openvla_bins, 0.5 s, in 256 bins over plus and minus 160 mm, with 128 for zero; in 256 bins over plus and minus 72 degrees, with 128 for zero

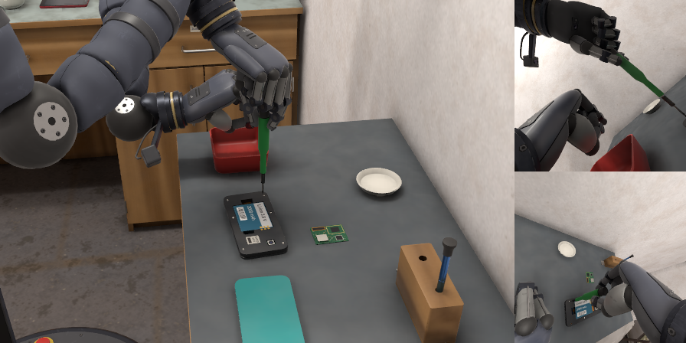R 9 -73 949, -1 90 43, 90 20 -39, 2, tips 16 35 124, 17 59 125, 6 45 63, -10 43 56, -22 42 50. L 19 -87 1079, 85 30 43, -50 68 53, 0, tips 21 -44 80, 18 -48 125, 6 -43 74, -10 -40 67, -22 -39 60. Base. Camera 1489, -1 -83 -56

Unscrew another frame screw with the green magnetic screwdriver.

129 129 129 128 128 128 0 128 128 128 128 128 128 128 128 128 128 128 128 128 128 128 128 128 128 128 128 128 0 128 128 128 128 128 128 128 128 128 128 128 128 128 128 128 128 128 128
